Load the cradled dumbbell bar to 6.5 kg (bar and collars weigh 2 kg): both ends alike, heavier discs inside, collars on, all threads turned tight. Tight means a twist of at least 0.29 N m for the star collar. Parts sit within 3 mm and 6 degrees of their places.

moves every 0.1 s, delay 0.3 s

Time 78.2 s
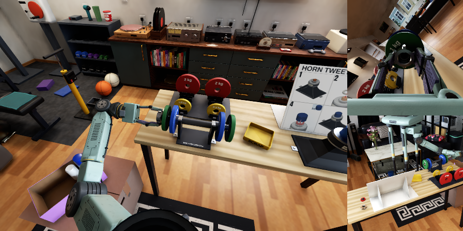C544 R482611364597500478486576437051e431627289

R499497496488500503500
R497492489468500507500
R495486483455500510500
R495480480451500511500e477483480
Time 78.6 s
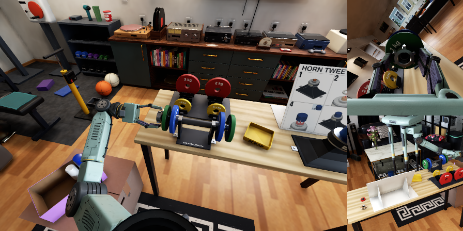C544 R482611364597500478486576437066e431627289

R495479480451500511500e476479480
R495481481451500511500e478477481
R496486485451500510500e480476484
R498491489451500510500e482474487
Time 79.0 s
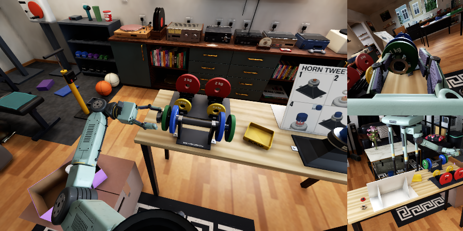C544 R481605358598500478479529407066e425623283

R499497494451500511500
R500500497450501511500
R501504502451501511500
R502508509450500511500e493470508
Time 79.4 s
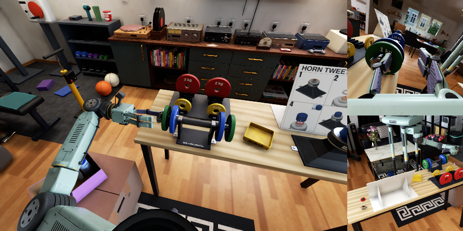C544 R479599351598500478480458411066e416613276

R504513514454500511500e497472514
R504518517460500509500e502481518
R506518521473500506500e507490522
R507515526
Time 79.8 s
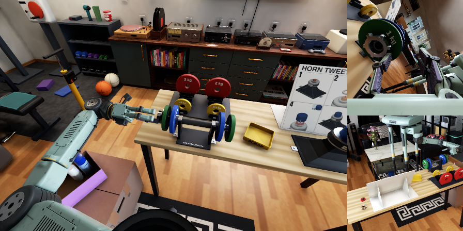C544 R480601352597499477491408462066e412602276

R508507530498499501500
R509499531
R507489526
R505477518501500500500
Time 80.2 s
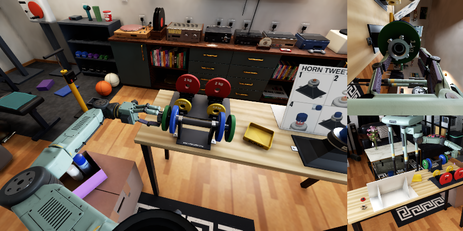C544 R482608361597499477500400503066e415597285

R503468508
R500465496
R497474485
R495484474e484491475
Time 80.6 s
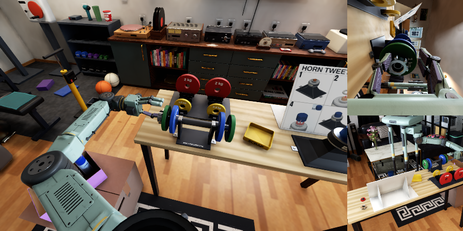C544 R485606370597500478500400502066e420595295

R494496469
R493504469
R495516474
R497526484
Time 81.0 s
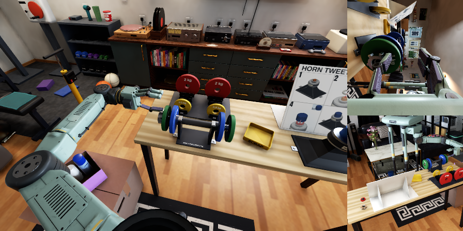C544 R484594366598500478500400502066e416590290

R500531497
R503530508
R506523518
R507513528
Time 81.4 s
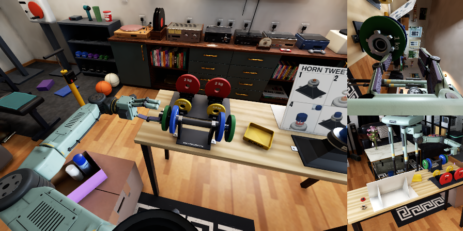C544 R483599356598499478500400502065e412594280

R508501531
R508490530e513490527
R507480523
R504470511
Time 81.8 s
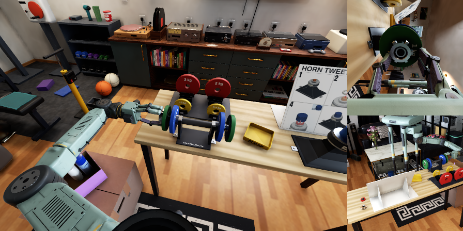C544 R484608361597499477500400502066e416598287

R501468498
R498472486
R495480476
R494491470
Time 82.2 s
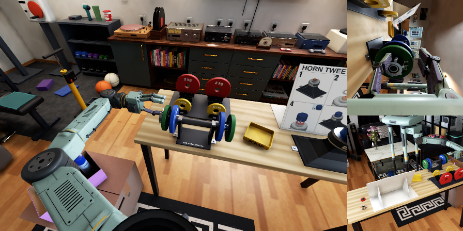C544 R487603371597500477500400502066e420593296

R494503471e486501471
R494514472
R496524481
R499531492
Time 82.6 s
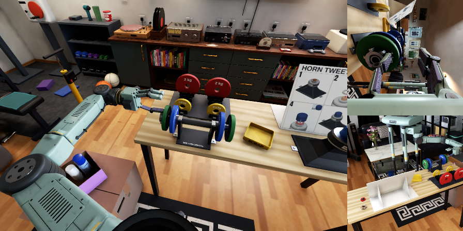C544 R486593364598500478500400501066e414590288

R503530505
R505525517
R507517527
R509506533
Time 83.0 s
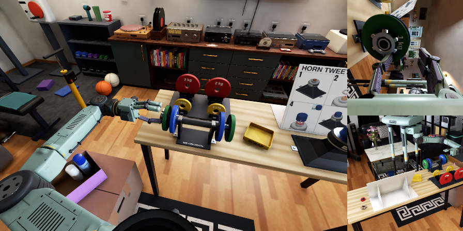C544 R484601356598499478500400502065e412595280

R509493529
R507481524
R504472514e503482511
R501465503
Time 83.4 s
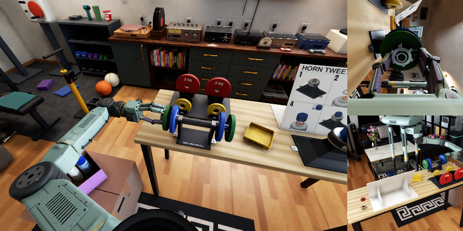C544 R486608364597500477500400503066e417598289

R498469489
R496478478
R494489470
R493499467
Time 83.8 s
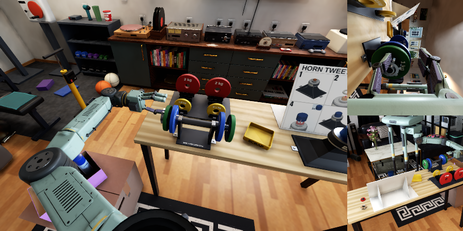C544 R489601371597500477500400502066e419592295

R494510472
R496521480
R499529490
R501532500e503512501
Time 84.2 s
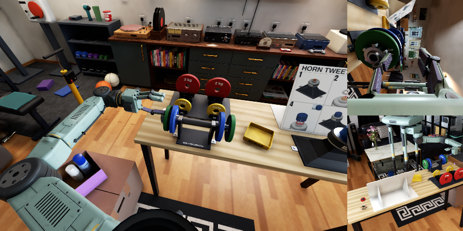C544 R487593361598500478500400501066e413591285

R504527512
R506518524
R508506532
R509497532
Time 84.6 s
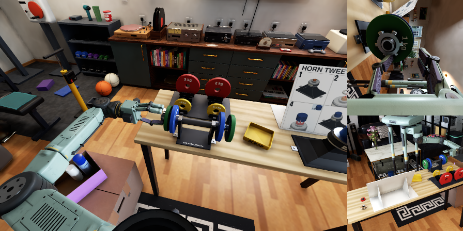C544 R486603356597499478500400502064e412596280

R508486526
R506474518
R502467504
R499466492e492482493
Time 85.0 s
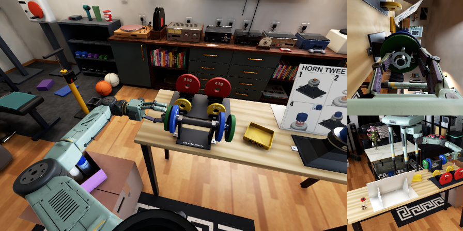C544 R489608366597500477500400502066e418597291

R496476482
R494485472
R494497468
R494507469
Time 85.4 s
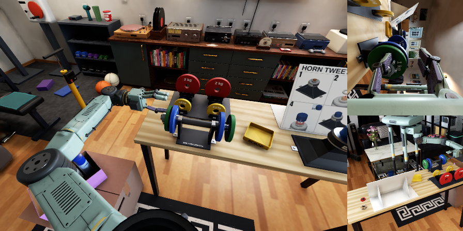C544 R490597370598500478500400501066e418592294

R495518476
R497528486
R501532499
R504530511
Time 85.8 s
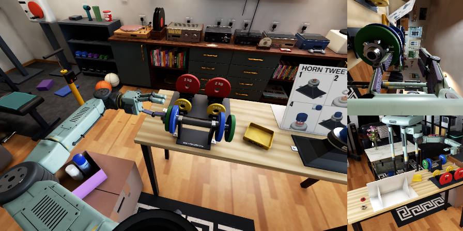C544 R488594358598500478500400502065e412592283

R505521518e509504519
R506511523
R505503516
R502500507
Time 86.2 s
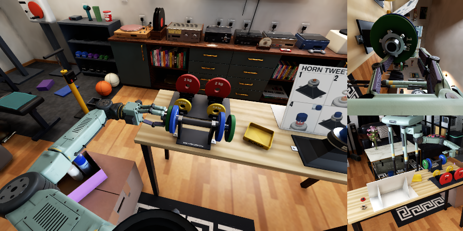C544 R488606356597499477500400502065e413598282

hold
hold
hold
R501503500500499500474
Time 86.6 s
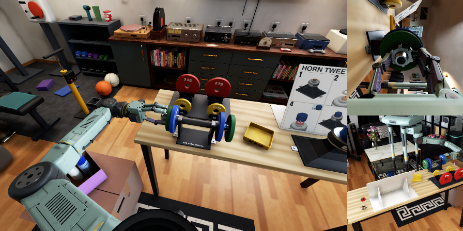C544 R489608362597500477500400502066e416598288

R502506500
hold
R500502500
hold
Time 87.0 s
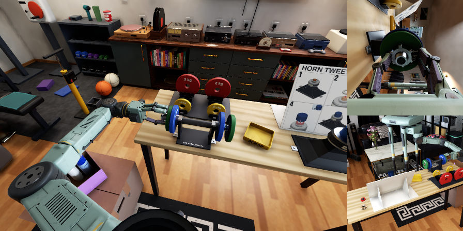C544 R489608362597500477500400502066e416598287

hold
hold
hold
R500500500511500498500
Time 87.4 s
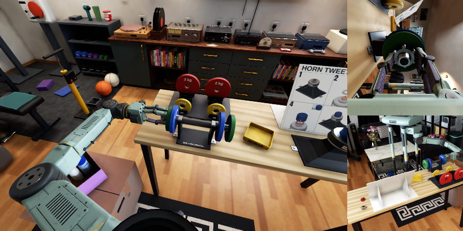C544 R490610362598499478500400502051e416599287

R500500500521500496500
R500500500526500495500
R500500500525500495500
R500500500523500496500
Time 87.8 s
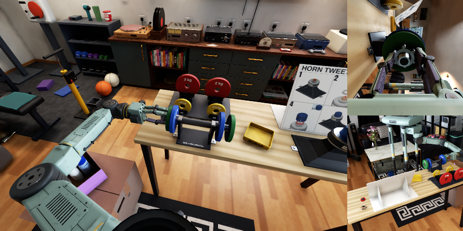C544 R490610362598499478499400497050e416600287

R500500500520500496500
R500500500515500497500
R500500500509499499500
R500500500505499500500
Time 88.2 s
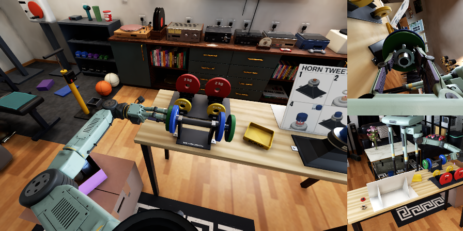C544 R490610362597499477491408463050e418606286

hold
hold
R500500500500500500500
R502499504499494496507
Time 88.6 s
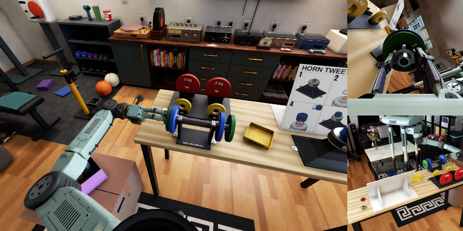C544 R490610362597500477488414450050e419608286

hold
hold
hold
R500500500500500500509
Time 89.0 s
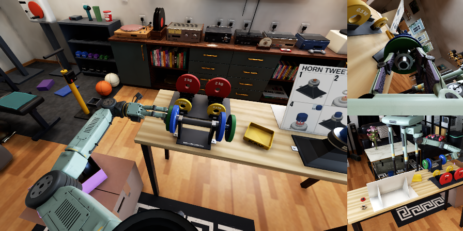C544 R489608365598498481488415448052e419608287

hold
hold
hold
hold
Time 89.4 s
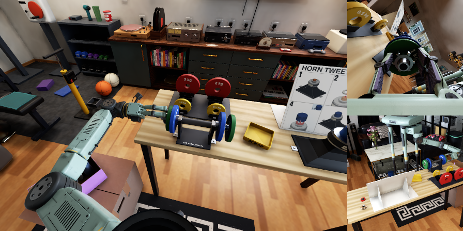C544 R490608365598497483488415448062e419609286

hold
R500504494493503503500
R499508489484505506500
R500506491474504508500e494482501
R500502497467502508500e494478503
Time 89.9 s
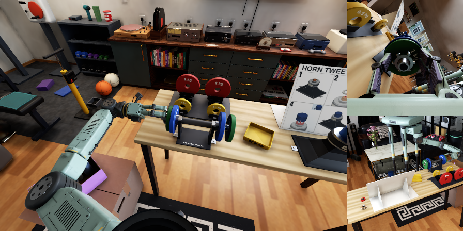C544 R490608365598497482488415448068e419609286

R501500500470500507500
R500500501479500505500
R500500500489500502500
hold
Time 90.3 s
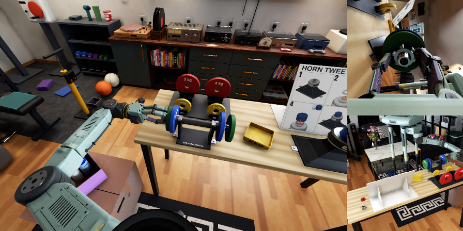C544 R490610362597500478497401487068e417602287

hold
hold
R500500500500500501474
hold
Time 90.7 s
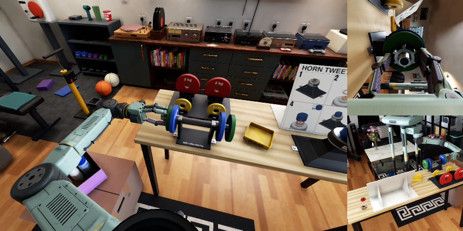C544 R490610362597500478500400501068e416599287

hold
hold
hold
hold
hold
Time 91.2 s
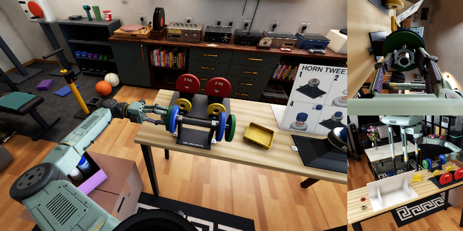C544 R490610362597501478501400501055e416599287

hold
R500501499504500499500
R500501499506500499500
R500501499506501499500
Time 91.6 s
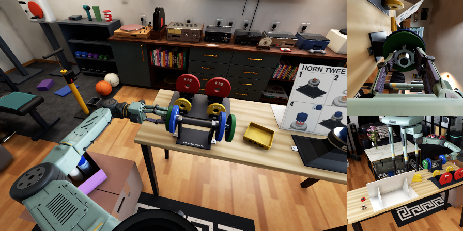C544 R490610363598500478501400501050e416599287

R500501499505501499500
hold
hold
R500500500500500500500
